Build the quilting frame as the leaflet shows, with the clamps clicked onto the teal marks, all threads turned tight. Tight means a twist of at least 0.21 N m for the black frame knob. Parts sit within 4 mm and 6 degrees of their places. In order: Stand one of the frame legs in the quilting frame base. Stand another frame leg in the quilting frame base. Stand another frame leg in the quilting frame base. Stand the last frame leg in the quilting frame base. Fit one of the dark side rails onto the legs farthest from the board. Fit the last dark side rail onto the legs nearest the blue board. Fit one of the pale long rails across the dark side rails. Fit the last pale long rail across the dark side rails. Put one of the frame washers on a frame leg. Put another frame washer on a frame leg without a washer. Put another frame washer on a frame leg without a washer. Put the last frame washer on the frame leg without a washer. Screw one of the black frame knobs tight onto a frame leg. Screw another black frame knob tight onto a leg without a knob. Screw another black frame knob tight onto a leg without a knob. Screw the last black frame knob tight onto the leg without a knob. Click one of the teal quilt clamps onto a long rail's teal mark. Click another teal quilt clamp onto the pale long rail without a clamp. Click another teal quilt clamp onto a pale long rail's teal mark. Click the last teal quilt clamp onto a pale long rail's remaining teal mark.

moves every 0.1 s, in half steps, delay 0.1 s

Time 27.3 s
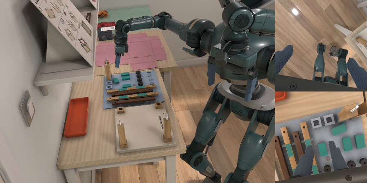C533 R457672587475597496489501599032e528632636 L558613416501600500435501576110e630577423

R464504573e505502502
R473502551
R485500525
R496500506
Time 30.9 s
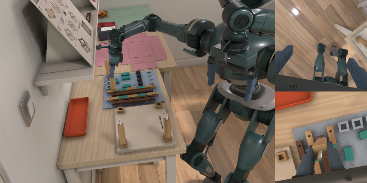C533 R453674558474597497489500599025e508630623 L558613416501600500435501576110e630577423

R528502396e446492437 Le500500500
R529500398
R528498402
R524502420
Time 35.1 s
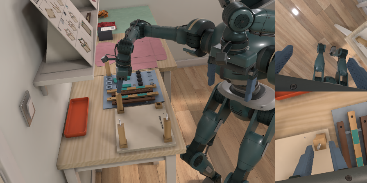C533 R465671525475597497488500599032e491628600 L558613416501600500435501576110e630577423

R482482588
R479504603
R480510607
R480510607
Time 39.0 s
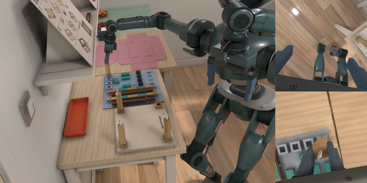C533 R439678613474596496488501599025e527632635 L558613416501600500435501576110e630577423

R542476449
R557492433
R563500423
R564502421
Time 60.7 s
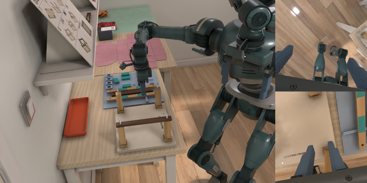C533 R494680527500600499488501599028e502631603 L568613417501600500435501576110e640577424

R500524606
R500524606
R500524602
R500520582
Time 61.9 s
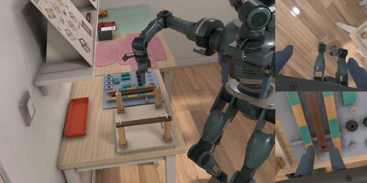C533 R493689564500600499488501599028e528628631 L568613417501600500435501576110e640577424

R441536493
R434542492
R450540493
R474536497
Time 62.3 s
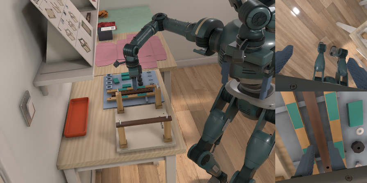C533 R479699562501600499488501599028e520630625 L568613417501600500435501576110e640577424

R488530499
R496522500
R500520500
R502518499
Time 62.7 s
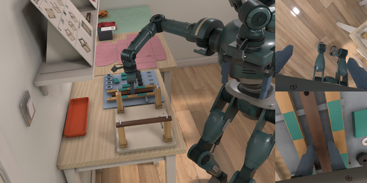C533 R478704562500600499488501599028e519631624 L568613417501600500435501576110e640577424

R500510500
hold
R500500500
hold
R500500500500500500472
hold
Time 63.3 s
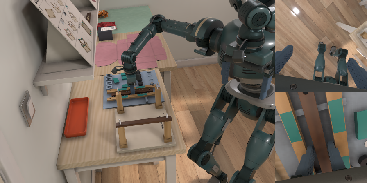C533 R478706562500600499488501599028e518631624 L568613417501600500435501576110e640577424

hold
hold
hold
hold
R501474497
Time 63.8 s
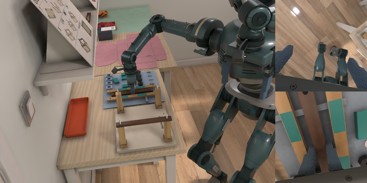C533 R478706562500600499488501599021e518631624 L568613417501600500435501576110e640577424

R503446492
R508428474
R511420455
R514416442502500499500
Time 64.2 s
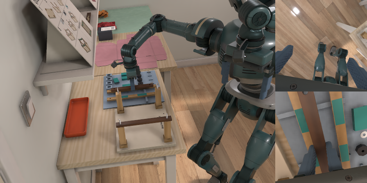C533 R479693558500600499488501599021e518631624 L568613417501600500435501576110e640577424

R516416437
R519418433e460492455 Le500500500
R520424431
R521440419
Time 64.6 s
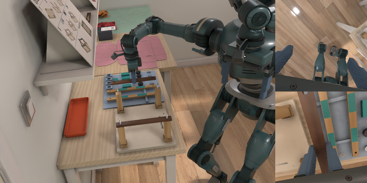C533 R484673542500600500488500599021e509629613 L568613417501600500435501576110e640577424

R523462414
R520484426
R516498446
R509502472
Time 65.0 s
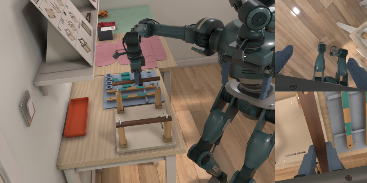C533 R488668528500600500488500599021e502628601 L568613417501600500435501576110e640577424

hold
hold
hold
hold
R500506500
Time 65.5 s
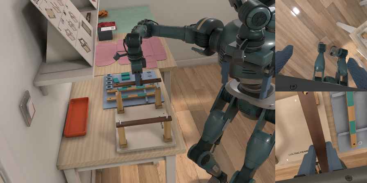C533 R488668525500600500488500599021e500628598 L568613417501600500435501576110e640577424

R498510501
R498512501
R500510500
R500510500
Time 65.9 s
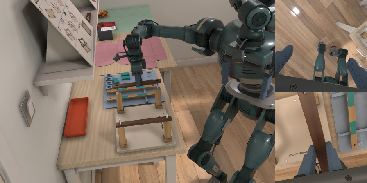C533 R488670525500600500488500599021e500629599 L568613417501600500435501576110e640577424

R500510500
R500512500
R500512500
R500510500
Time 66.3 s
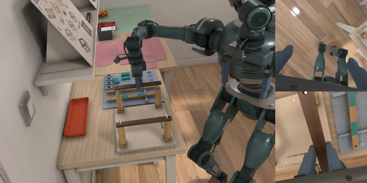C533 R488672525500600500488500599021e501629599 L568613417501600500435501576110e640577424

R500510500
R500512500
R500512500
R500510500
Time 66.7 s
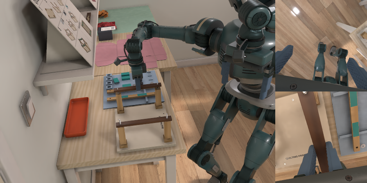C533 R488675525500600500488500599021e501630599 L568613417501600500435501576110e640577424

R500510500
R500512500
R500512500
R500510500
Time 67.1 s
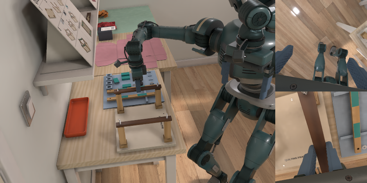C533 R488677525500600500488500599021e501631599 L568613417501600500435501576110e640577424

hold
R500500500
hold
hold
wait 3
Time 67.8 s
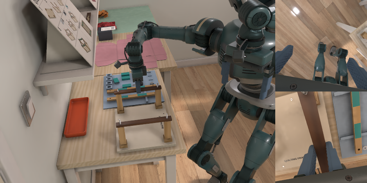C533 R488678525500600500488500599021e501631599 L568613417501600500435501576110e640577424

R500500500500500500510
R500500500500500500509
hold
hold
hold
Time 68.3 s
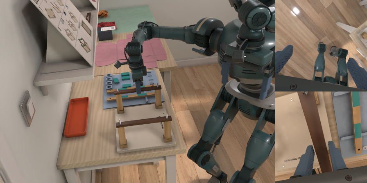C533 R488678525500600500488500599030e501631599 L568613417501600500435501576110e640577424

hold
R500490500
R500466500
R498458510
R497476535
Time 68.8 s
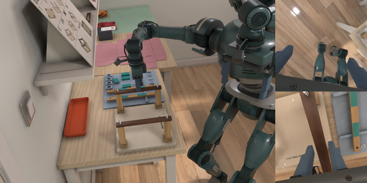C533 R488673525500600499488501599030e501630599 L568613417501600500435501576110e640577424

R495506560
R493538574
R493558579
R495562578
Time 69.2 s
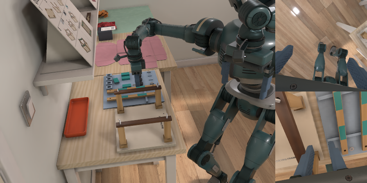C533 R487679541500600499488501599030e509631613 L568613417501600500435501576110e640577424

R496556571
R496544555
R497530535
R499512516
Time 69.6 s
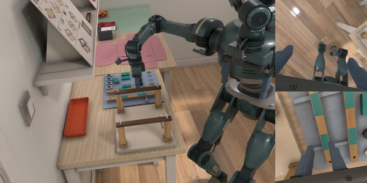C533 R486689553500600499488501599030e517631622 L568613417501600500435501576110e640577424

hold
R500500500
hold
R496506500
R486520498
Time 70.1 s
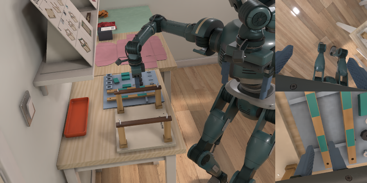C533 R486689554500600499488501599030e517631623 L568613417501600500435501576110e640577424

R477536498
R471546496
R474546497
R486540498
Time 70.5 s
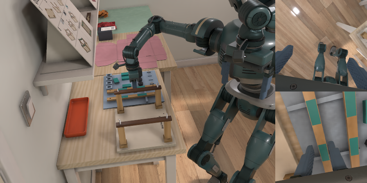C533 R480697553500600499488501599030e514632619 L568613417501600500435501576110e640577424

R493534499
R497530499
R500524500
R501512502
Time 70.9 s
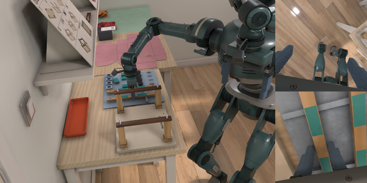C533 R479705553500600499488501599030e513633618 L568613417501600500435501576110e640577424

hold
R500500500
hold
R500500500500500500470
hold
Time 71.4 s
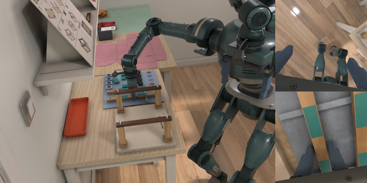C533 R479706553500600499488501599030e513633618 L568613417501600500435501576110e640577424

hold
hold
hold
hold
R499474498
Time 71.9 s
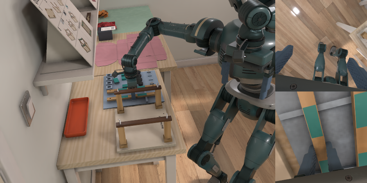C533 R479706553500600499488501599021e513633618 L568613417501600500435501576110e640577424

R499446494
R498426481
R493414468
R491408458
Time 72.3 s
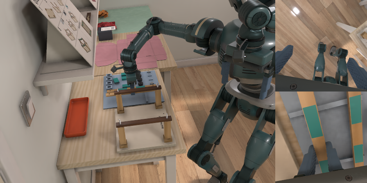C533 R479693550500600499488501599021e512632617 L568613417501600500435501576110e640577424

R491408453e468490460
R490414447e465484450 Le502498499
R488422442500496500500
R488446442500476500500
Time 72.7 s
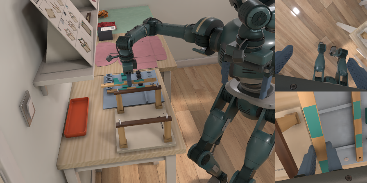C533 R477675541500600499488501599021e506630610 L568613417501600500435501576110e640577424

R488470443500454500500
R487486446500442500500
R488494443500438500500
R489500441498436501500
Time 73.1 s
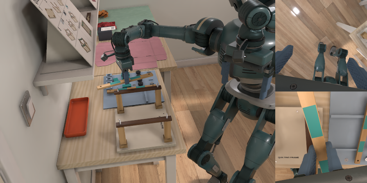C533 R474667527500600500454500589021e498629594 L568613417501600500435501576110e640577424

R488502439498436501500e483494446
R486502438500436500500e484492439
R488502437500436500500e486494438
R488502437498436501500
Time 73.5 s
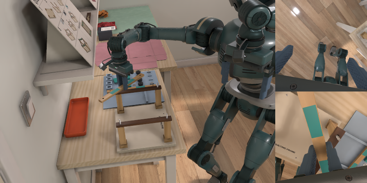C533 R471667513501600500417500556021e495628581 L568613417501600500435501576110e640577424

R488502437498436501500
R488504439501436502500
R488504442501438502500
R491502453498450501500
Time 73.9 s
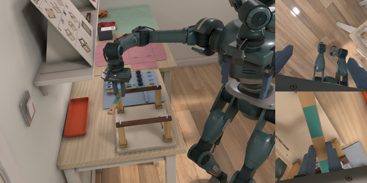C533 R469668501500600500401500516021e494628570 L568613417501600500435501576110e640577424

R493502468498466501500
R497500484500482500500
hold
hold
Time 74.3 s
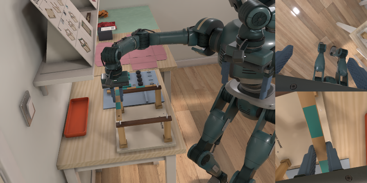C533 R467668493500600500401500488021e494628562 L568613417501600500435501576110e640577424

hold
R500502500
R500508500498502501500
R500512500
R500510500
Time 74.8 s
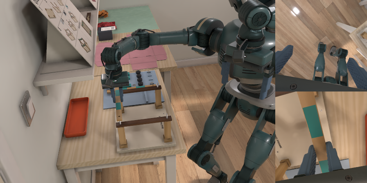C533 R467669493500600499401500489021e494628563 L568613417501600500435501576110e640577424

R498510501
R499510503
R501512502
R500512500
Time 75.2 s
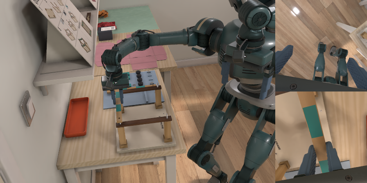C533 R467671493500600499401500489021e494629563 L568613417501600500435501576110e640577424

R500512500
R500510500
R500510500
R500510500
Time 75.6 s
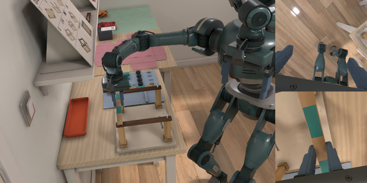C533 R467674493500600499401500489021e494630564 L568613417501600500435501576110e640577424

R500512500
hold
R500500500
hold
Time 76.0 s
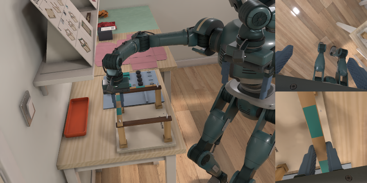C533 R467676493500600499401500489021e494631564 L568613417501600500435501576110e640577424

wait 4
R500500500500500500510
R500500500500500500509
hold
hold
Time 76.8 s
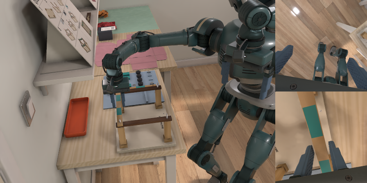C533 R467676493500600499401500489030e494631564 L568613417501600500435501576110e640577424

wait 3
R500482500
R501456502
R505450524500512500500
R512462558500530500500
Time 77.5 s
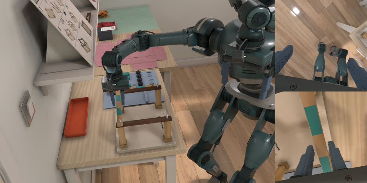C533 R467671494500600499401500489030e494629564 L568613417501600500435501576110e640577424

R516480585500544500500
R521492599500552500500
R523500604502556499500
R522502607501556497500
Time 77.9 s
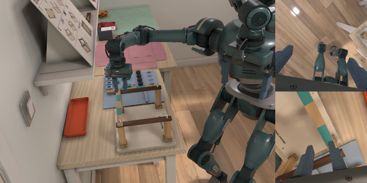C533 R471665513499600499403499524030e496629586 L568613417501600500435501576110e640577424

R522506605499556498500
R522514605500558500500
R522526602502558499500
R522538596501558497500
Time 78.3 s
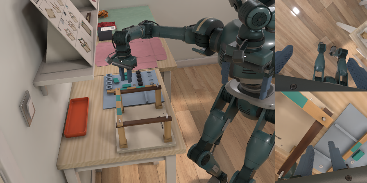C533 R476668537499600499423500563030e505630608 L568613417501600500435501576110e640577424

R520548592499556498500
R519556591500554500500
R518558589502554499500
R519556586501554497500
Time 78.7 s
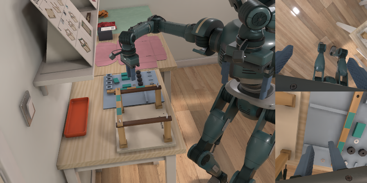C533 R480677555499600499452501588030e516630621 L568613417501600500435501576110e640577424

R516548575500546500500e558492547
R512536557500536500500e542498531
R507520534500522500500
hold
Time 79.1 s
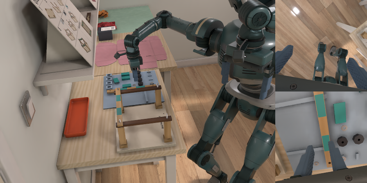C533 R483688572500600499487501599030e529628632 L568613417501600500435501576110e640577424

R501502502
hold
hold
R493510499
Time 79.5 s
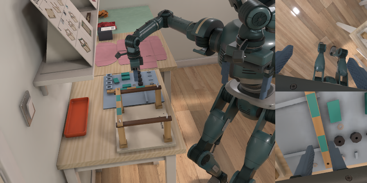C533 R484689572500600499489501599030e530628632 L568613417501600500435501576110e640577424

R484526499
R475540499
R472546498
R476544496
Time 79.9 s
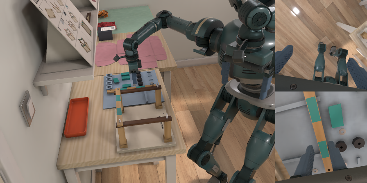C533 R480694572500600499489501599030e527628631 L568613417501600500435501576110e640577424

R486540498
R496534500
R500530500
R500520500
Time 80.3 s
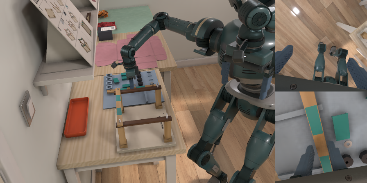C533 R477704572500600499489501599030e523629628 L568613417501600500435501576110e640577424

hold
hold
R500500500500500500470
hold
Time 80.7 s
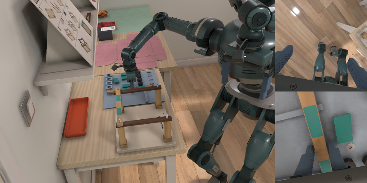C533 R477706572500600499489501599030e523629628 L568613417501600500435501576110e640577424

hold
hold
hold
hold
R501474497
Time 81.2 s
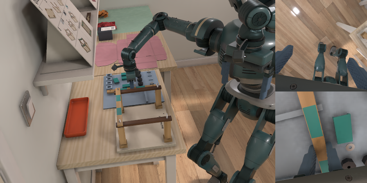C533 R477706572500600499489501599021e523629628 L568613417501600500435501576110e640577424

R503446492
R513434472
R526432448
R533430435
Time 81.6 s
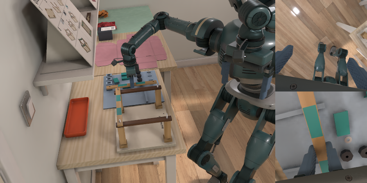C533 R479694567500600499489501599021e523629627 L568613417501600500435501576110e640577424

R535430430
R535432430
R535432430
R537436425
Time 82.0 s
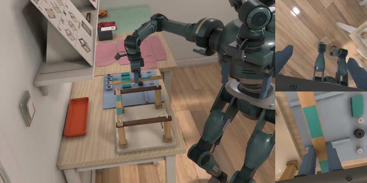C533 R486681554500600500488500599021e517630623 L568613417501600500435501576110e640577424

R539442424500496500500
R535458430500476500500e457492443 Le500500500
R531476436499454498500e463490447
R529488440499442498500e469494448
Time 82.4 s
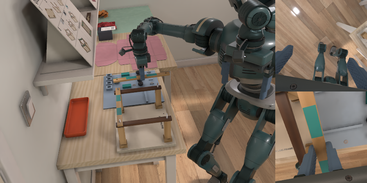C533 R495668536500600500476500597021e505629608 L568613417501600500435501576110e640577424

R530496441499438498500
R530500441500436500500
R530502441500436500500
R528502442498436501500
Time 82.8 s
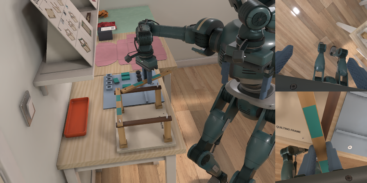C533 R502667523500600500433500575021e499629595 L568613417501600500435501576110e640577424

R528504442497436499500
R529504444499436498500
R530502443500436500500
R530502441500438500500e488498437
